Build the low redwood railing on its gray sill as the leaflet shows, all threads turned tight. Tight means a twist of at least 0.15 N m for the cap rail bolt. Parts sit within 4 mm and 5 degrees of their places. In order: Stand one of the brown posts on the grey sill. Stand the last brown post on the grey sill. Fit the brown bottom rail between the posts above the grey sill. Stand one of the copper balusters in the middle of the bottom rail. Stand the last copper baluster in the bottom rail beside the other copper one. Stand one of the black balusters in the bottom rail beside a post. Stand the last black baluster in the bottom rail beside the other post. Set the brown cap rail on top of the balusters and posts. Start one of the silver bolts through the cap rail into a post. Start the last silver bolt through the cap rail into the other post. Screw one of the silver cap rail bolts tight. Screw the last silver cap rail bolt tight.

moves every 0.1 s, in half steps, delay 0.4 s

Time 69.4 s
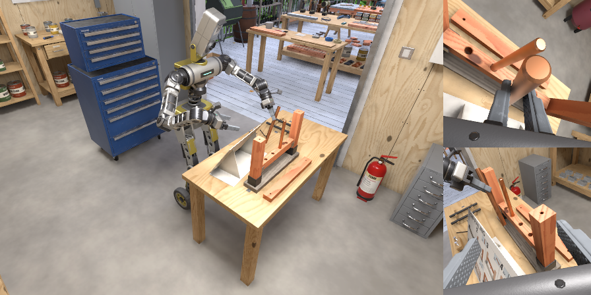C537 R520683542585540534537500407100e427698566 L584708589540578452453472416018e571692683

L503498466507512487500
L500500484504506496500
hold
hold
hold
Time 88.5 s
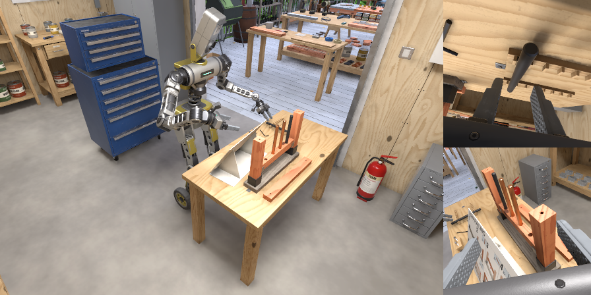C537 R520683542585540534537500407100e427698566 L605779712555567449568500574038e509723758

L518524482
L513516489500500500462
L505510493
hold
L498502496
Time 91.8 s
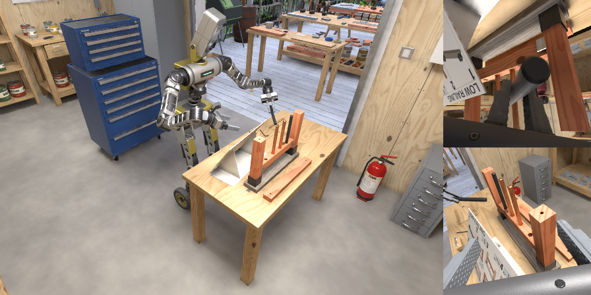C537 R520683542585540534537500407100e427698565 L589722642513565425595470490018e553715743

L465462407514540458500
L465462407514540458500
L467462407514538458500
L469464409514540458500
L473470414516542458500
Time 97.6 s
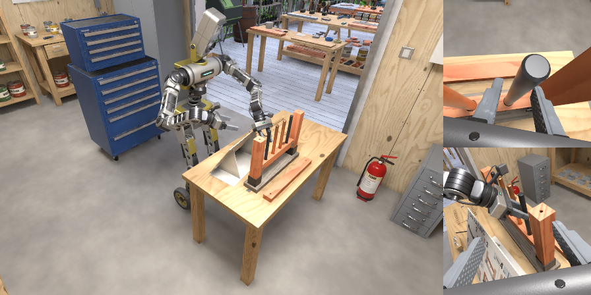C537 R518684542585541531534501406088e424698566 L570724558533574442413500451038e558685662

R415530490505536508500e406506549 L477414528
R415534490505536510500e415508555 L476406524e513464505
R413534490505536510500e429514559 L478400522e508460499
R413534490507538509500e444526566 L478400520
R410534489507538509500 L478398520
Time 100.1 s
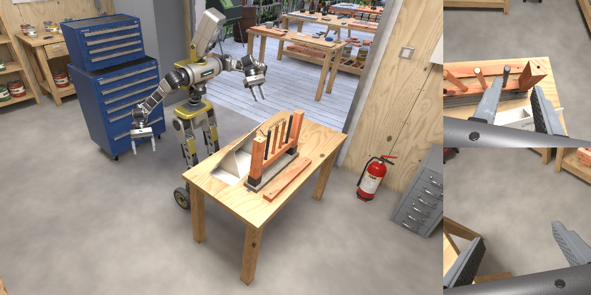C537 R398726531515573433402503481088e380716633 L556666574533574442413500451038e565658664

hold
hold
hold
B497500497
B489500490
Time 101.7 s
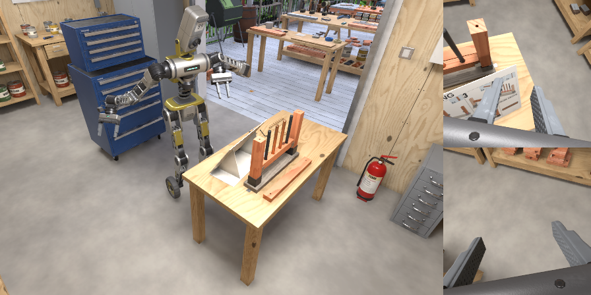C537 R326729588487574434402500520088e345716689 L497666583515574435403500477038e531658667

B448503447
R502500498 B456502455
B465501464
L504502498 B475501475
R502500496 B486501486
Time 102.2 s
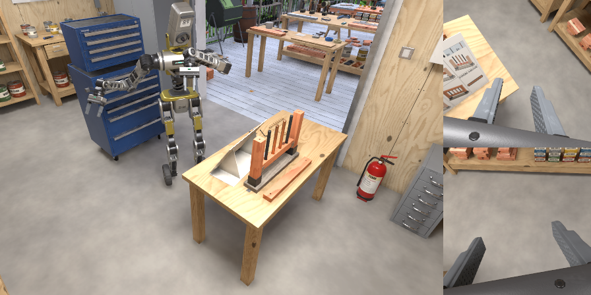C537 R286729647472574439409500542088e329716742 L452666603500574433400500500038e504657677

R504500496 L506502497 B497500494
B506499494
B515499487
R500502498 B523500479
R500500498 L498502498 B531500471
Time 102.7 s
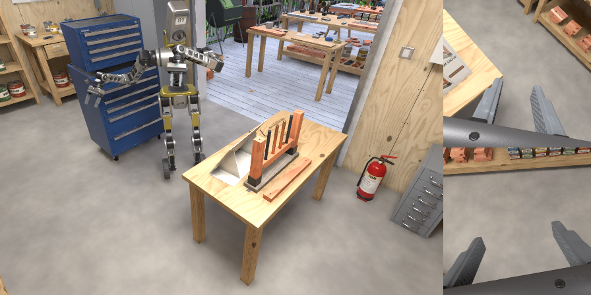C537 R276729671467574441413500550088e326716761 L437665613494574433400500509038e496658681

R500500500 B538499464
B545498457
B551497451
B557497446
L498500498 B561497442
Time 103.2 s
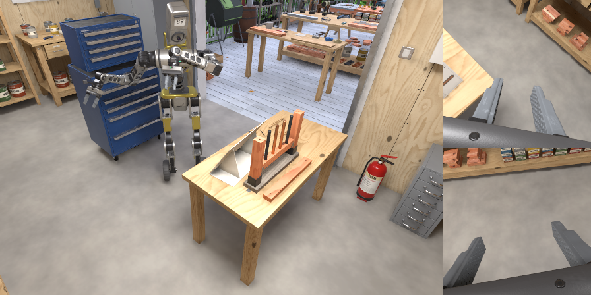C537 R272729670462574445418500557088e330716756 L427666598488574434402500518038e492658661

B565496439
B567496436
R498502500 L498500498500502500500 B569496434
B570496434
L500500500 B570495434
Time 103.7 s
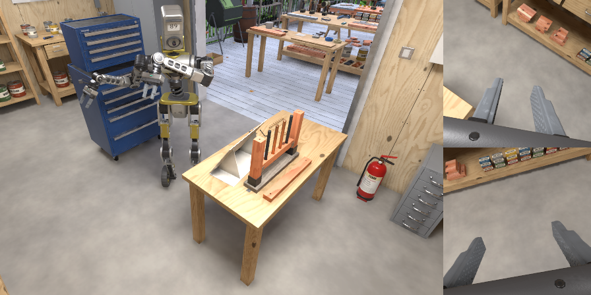C537 R262729671451574454432500573088e336716743 L398666568475574438407500538038e474657617

B568496436
B565496438
B562497441
B558497445
B553497450
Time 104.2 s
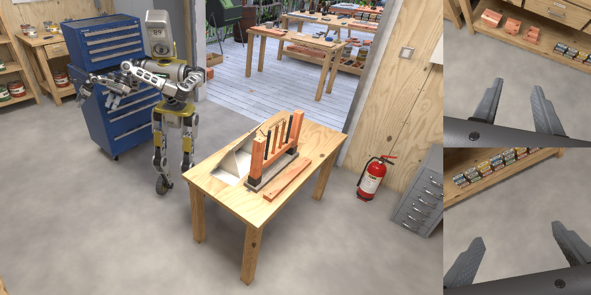C537 R249729675441574468452500588088e339716726 L356666541460575447420500560038e442657570

B547498456
B540499462
B532499469
B524499477
R500500500 L502498502 B517500484
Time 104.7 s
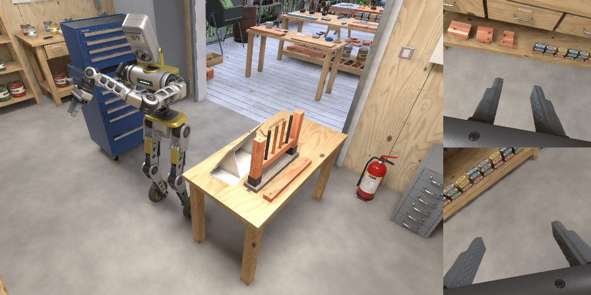C537 R240729681436574480471500596088e339716713 L318666528450575456434500575038e408657538

R500498498 L504498500 B509500492
Le498508500 B504500500
B505500507
B511500512
B519500518
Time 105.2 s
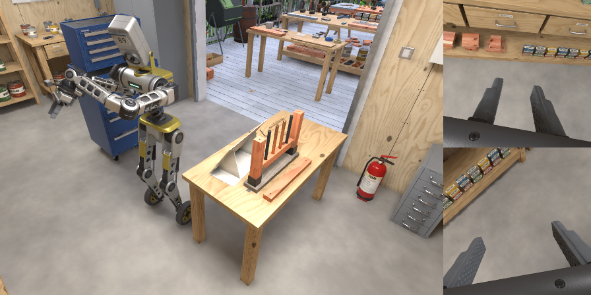C537 R237729683435574485478500598088e338716707 L302666524447575460440500580038e393657528

B525501524
R500500496 L500502496500498500500 B531501530
B536501536
B541502541
R498502498 L500502498 B546502546
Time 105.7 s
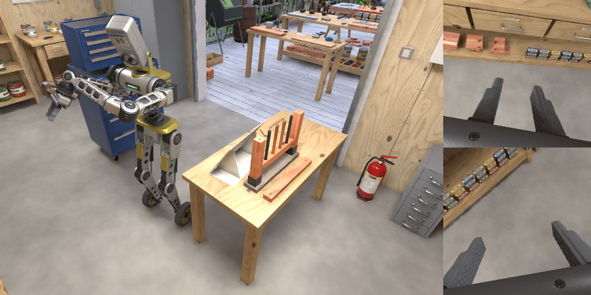C537 R231729668436574482473500596088e330716698 L304666514449574457436500577038e394659522

R500500498 B551502550
B555503555
B559503559
B562503562
L502500498 B565504565
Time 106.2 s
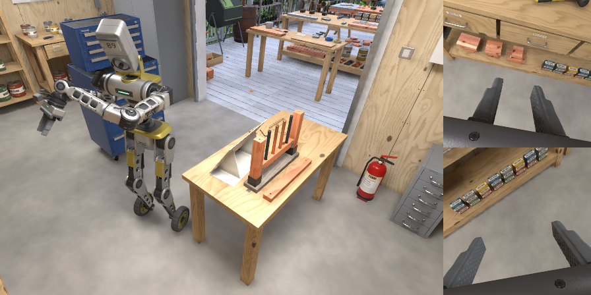C537 R215729621439574472458500591088e308716666 L313666480457574449424500565038e401659503

R500500498 B567505568
B569505570
L502500500 B571505571
B572505572
B572505573
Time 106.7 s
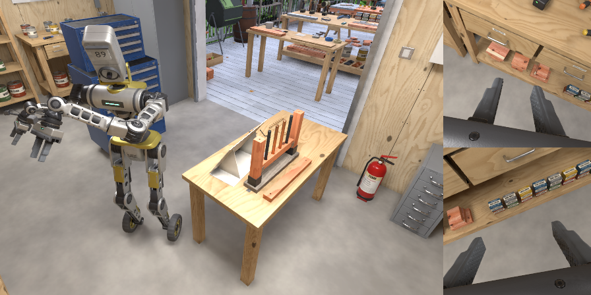C537 R207729547448574458437500578088e286716613 L336666434470574440411500545038e415659478

B572505573
B572504572
B571504571
B570504570
B568505568
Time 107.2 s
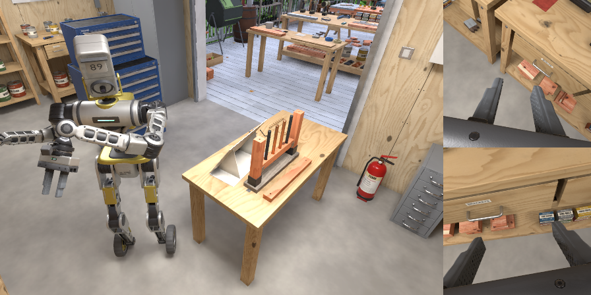C537 R220729463461574445418500558088e277716549 L374666391488574434402500518038e439659454

B565504565
B561504562
B558503559
B554503555
B550502550
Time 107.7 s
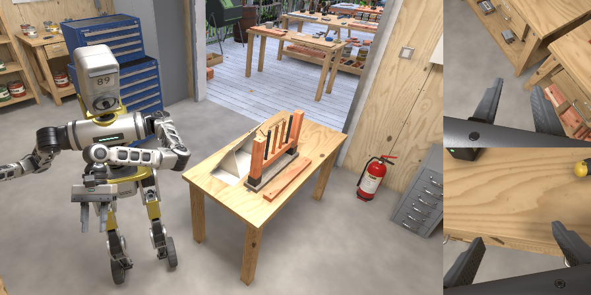C537 R253729390477574437406500534088e286716488 L421666360505574433400500492038e467659438

B546502545
R498500504 B541501541
L498500500 B535501536
B529501530
B524501524
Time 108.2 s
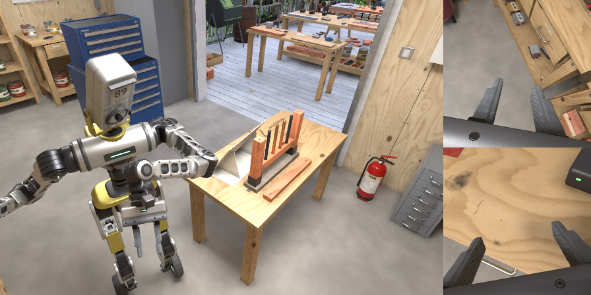C537 R290729340490574434401500515088e303716443 L461666345519574436404500472038e490659431

B518500518
R496500502 L498498500 B512500512
R496500502 L496498500 B506500506
hold
hold
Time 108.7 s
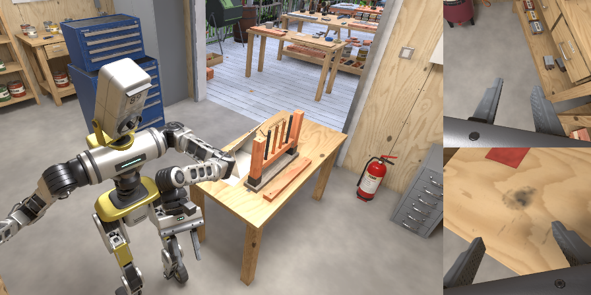C537 R314729318497574433400500504088e316716422 L484666341525574438408500462038e503659430

hold
hold
hold
B500500501
B501500505
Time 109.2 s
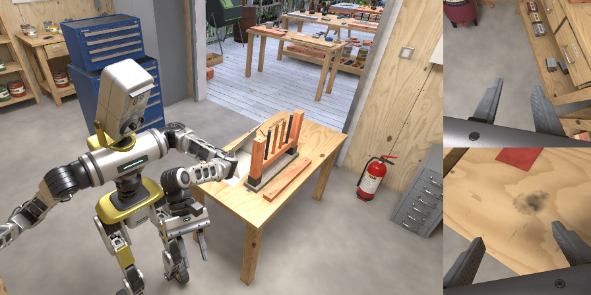C537 R316729316498574433400500503088e317716420 L485666341526574438408500461038e504658429

B502500510
B503500514
B503500519
B504500524
R502500500 L502500502 B505500529
B506500533
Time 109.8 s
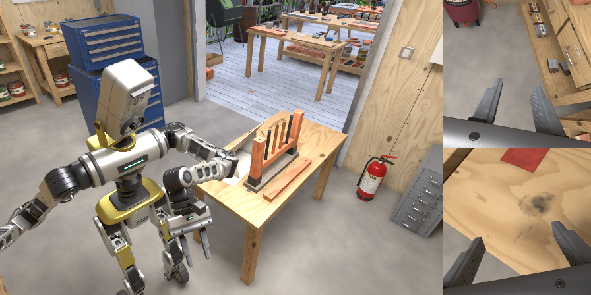C537 R320729314500574433400500500088e319716417 L489666343528574439409500459038e505658431

B506500537
B507501541
B508501546
B508500550
R502500500 B509500554
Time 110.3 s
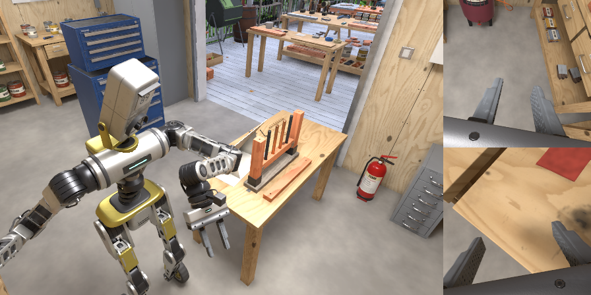C537 R339729303508574433401500489088e326716406 L504666351534574443414500448038e510659441

B510501557
B510501560
L502500502 B511500564
B511500567
R500500498 L500500500 B512501570
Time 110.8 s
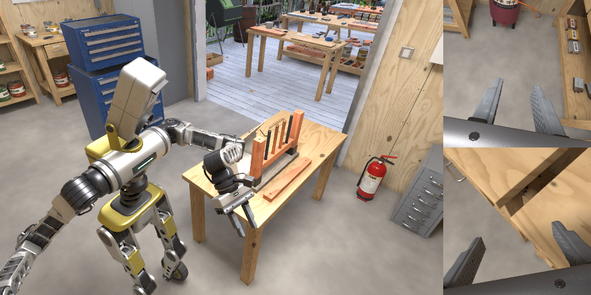C537 R374729290520574436405500470088e341716388 L526666369545574451426500433038e514659459

B512501573
B513501576
B513501577
B514501579
R502500502 B514501581
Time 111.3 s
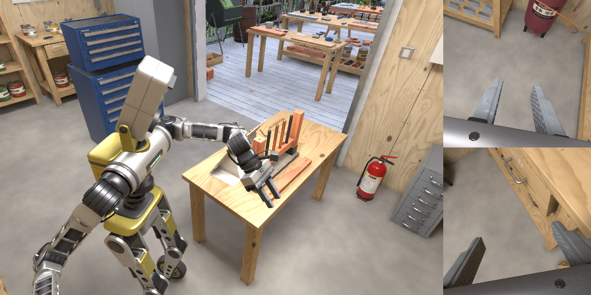C537 R423729284536574444416500446088e366716370 L549666400556574464446500416038e515659484

B514501583
L500500502 B514501584
B514501585
B514501586
B515501586
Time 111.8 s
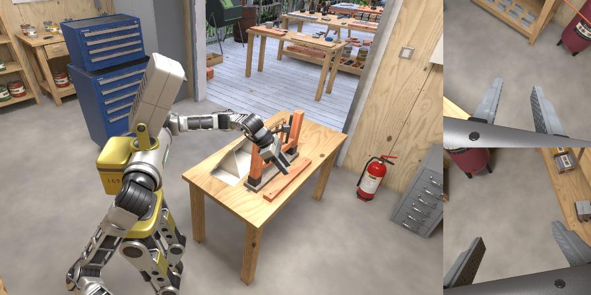C537 R481729293551574457436500423088e400716358 L565666442564574482474500403038e507659511

B515501586
B515502586
B514502586
B514501585
B514501584
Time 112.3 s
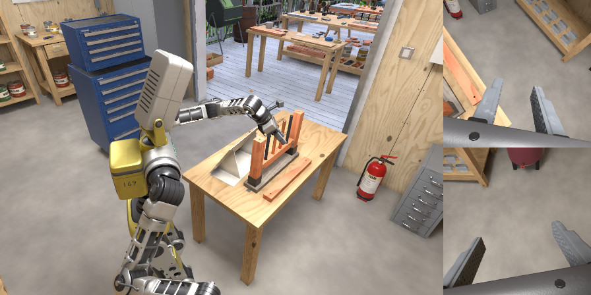C537 R536729322562574476464500407088e438716357 L568666490567574504506500400038e490659537

B514501583
B514501582
B514501580
B513501578
B513501575
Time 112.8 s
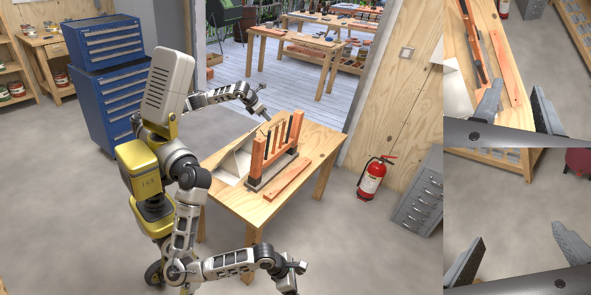C537 R578729366567574497496500400088e475716368 L555666536562574525538500407038e466659556

B512501573
B512500571
R500498498 B512500568
L502500498 B511501565
L502500500 B510501562
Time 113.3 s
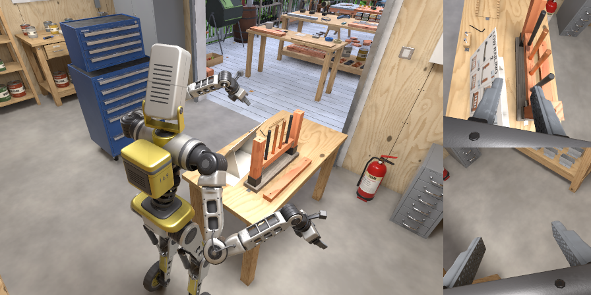C537 R602729417565574517525500403088e503716388 L531666572552574542563500423038e440659565

R498500500 B510501558
B509500554
B509500551
R500500498 B508500547
B507501543
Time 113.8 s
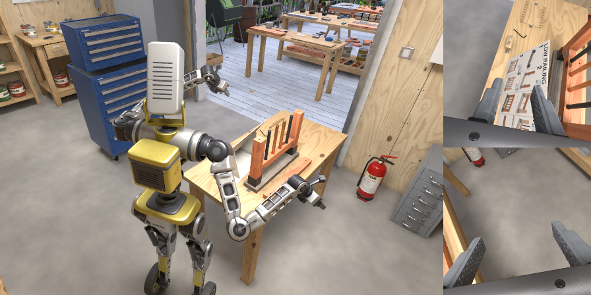C537 R611729462559574532548500412088e521716410 L503666595540574554580500440038e418659567

B506501538
B506500534
R500500498 L502500500 B505500530
B504500525
B504500520
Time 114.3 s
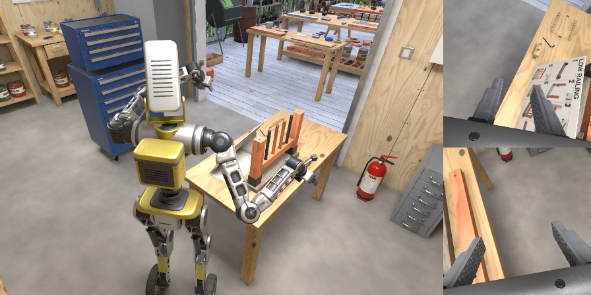C537 R610729495552574542563500422088e530716428 L481666608530574560589500455038e401658564

B503500516
R502500498 L504500500 B502500511
L502500498 B501500506
hold
hold
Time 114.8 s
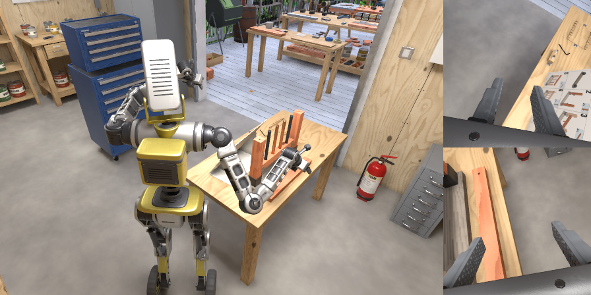C537 R607729512548574546569500428088e534716438 L469666613524574562593500464038e394658562

hold
R499508510 L500500500
R498518520
R497532534
R495546547500498500500
R492560559
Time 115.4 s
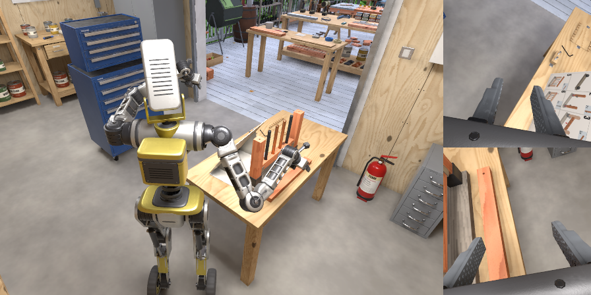C537 R607729513548574547570500429088e534716440 L468666613524574563593500464038e393658562

R488572565500500500500
R486580564
R488584559
R490586557
R491586553500498500500
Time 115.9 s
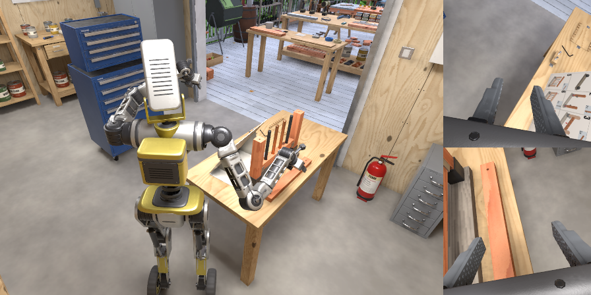C537 R605742526547574547571500429088e535722448 L468666613524574563594500465038e393658562

R494578545500496500500
R497566534500494500500
R498548524
R499530514
R501514506
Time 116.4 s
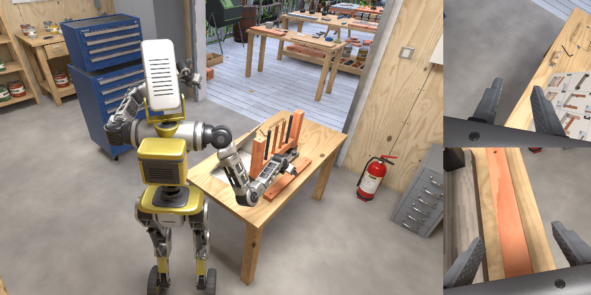C537 R603765541547574547571500430088e532728460 L468666613524574562593500465038e393658562

R500504502
hold
R500500500500498500500
hold
R500500500500500500500
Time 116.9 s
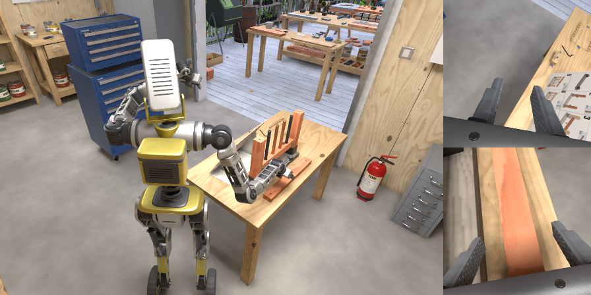C537 R602774546546574549573500431088e532730464 L468666613524574562593500464038e393658562

hold
R500500500
R504508504
R509516511
R518528520
R525538526
R527544530
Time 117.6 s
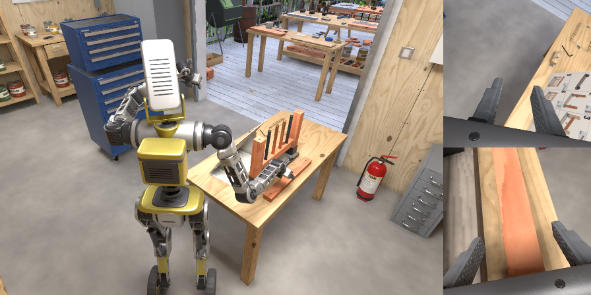C537 R603775546546574549573500432088e532729464 L468666613524574562593500465038e393658562

R525544530
R525538526
R520532520
R514522515
R509514509500500500460
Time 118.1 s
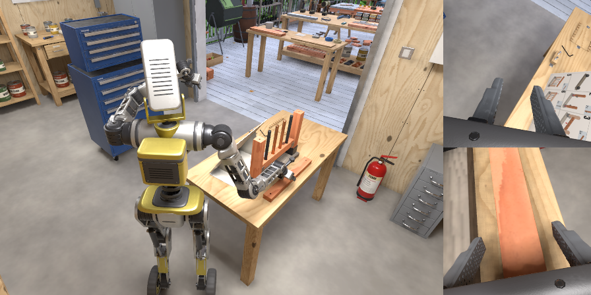C537 R608784553546574549573500432088e537729474 L468666613524574562593500464038e393658562

R505508506500500500460
R502504504500500500460
R500502502500500500490
R500502500500500500490
R500502500500500500490
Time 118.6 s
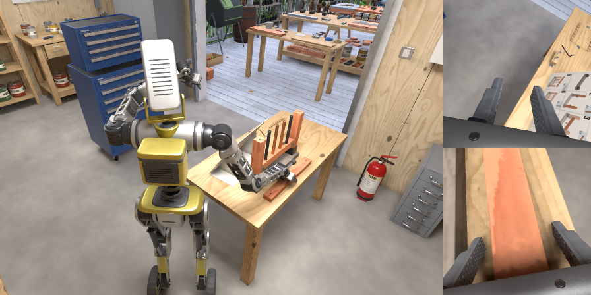C537 R613791557546574549573500432061e540728481 L468666613524574562593500465038e393658562

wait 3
R500494500
R500484500
R502464502
R504444504
R503428506
R505416508502502502500
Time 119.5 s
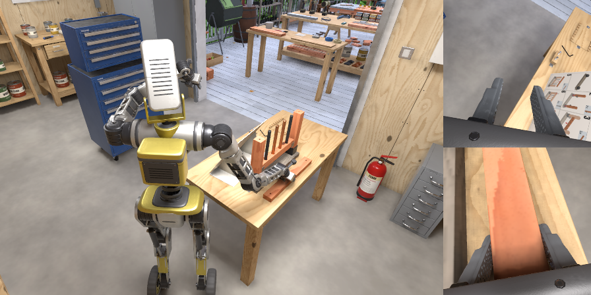C537 R612791557545575549573500432056e539728481 L468666613524574562593500465038e393658562

R508406515502502504500
R508404521500502504500
R511400525500502504500e526482520
R511396525500500504500e531478525
R513394527503500506500e546466518
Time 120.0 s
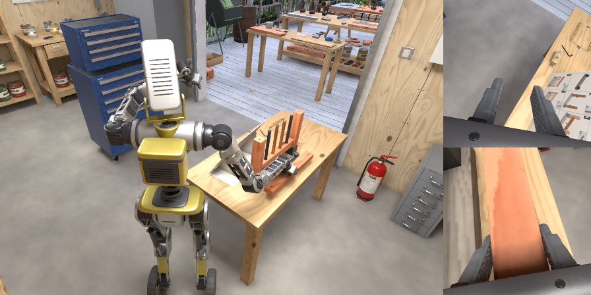C537 R613773559545575548572501431056e543726478 L468666613524574562593500465038e393658562

R513396527503502506500e554454515
R511398525501502506500
R509396525500502504500
R511396527500502504500
R511396527501500506500
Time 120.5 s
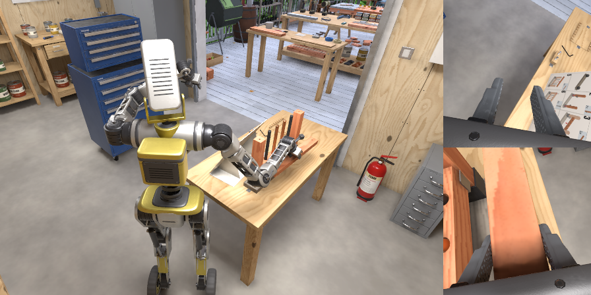C537 R616746565541578548571505430056e553718483 L468666613524574562593500465038e393658562

R511398525503500506500
R506400523502502504500e526448540
R494406519504502502500e517460532
R477414512508500499500e510476517
R454430504510500495500e502496498
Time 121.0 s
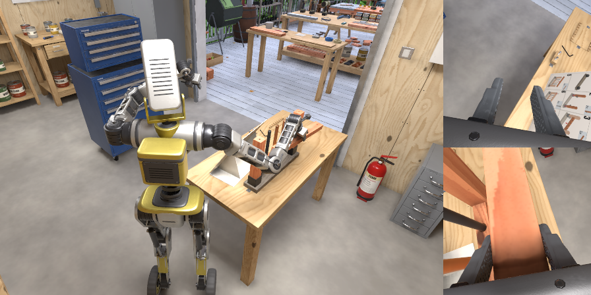C537 R619718573537580547570509429056e564703493 L468666613524574562593500465038e393658562

R436442498511500491500e504502476
R422462502507496487500e501508472
R416478506503494488500e504502476
R425496511497494488500e510488481
R439506514491496491500e515474488
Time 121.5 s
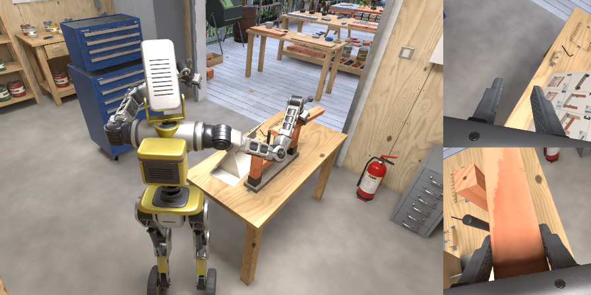C537 R613696576539577551569512429056e567697495 L468666613524574562593500465038e393658562

R457510516491496493500e514470497
R473508515491496495500e512474501
Re506486501
R496500500
hold
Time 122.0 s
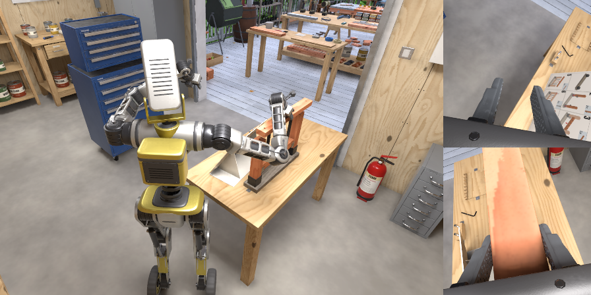C537 R594693578545574551572503431056e570693492 L468666613524574562593500465038e393658562

hold
R500504500
R500510498
R500518498
R498524498
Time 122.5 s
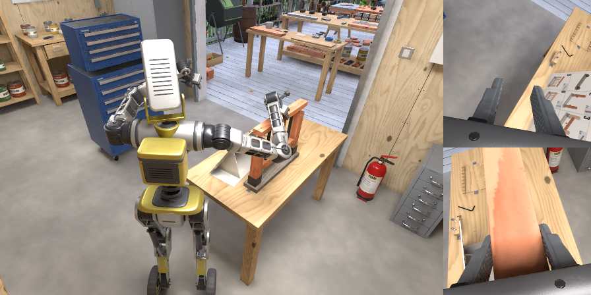C537 R591694580545574549573500432056e570692492 L468666613524574562593500464038e393658562

R498526498500500498500
R498522498
R498520498
R500516500
R500512500
